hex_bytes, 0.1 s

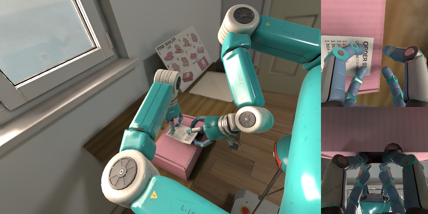R 35 440 381, -68 59 44, -73 -57 -38, 29, tips 0 -23 124, 25 0 124, 0 20 123, -19 0 123. L -55 446 436, -14 99 8, -97 -11 -23, 41, tips 0 26 124, 28 0 124, 0 -28 124, -26 0 123. Base. Camera 1273, -13 61 78, 98 20 0

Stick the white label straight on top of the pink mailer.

800800800800800800C9E8008008007EC800803800800800800800800800800800800800800A4C800800800800800800800800800800800800800800800
